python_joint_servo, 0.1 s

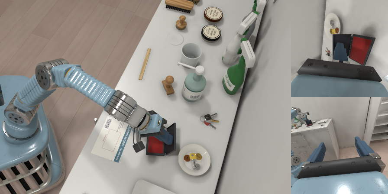R joints 13 -29 -17 115 58 76 85, 345 -292 100, 66 74 -13, 74 -67 1, 94. L joints 52 13 36 55 -48 65 118, 495 661 64, 42 57 -71, -43 -57 -71, 0. Torso joints 238. Camera 756 422 945, -43 23 -87, 39 92 5
right.servo_j([0.221, -0.513, -0.305, 2.000, 1.005, 1.320, 1.485])
right.gripper.move(0.094)
left.servo_j([0.914, 0.235, 0.628, 0.966, -0.840, 1.132, 2.059])
left.gripper.move(0.000)
torso.move(0.238)

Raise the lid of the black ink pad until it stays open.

left.servo_j([0.944, 0.216, 0.615, 1.034, -0.845, 1.032, 2.089])
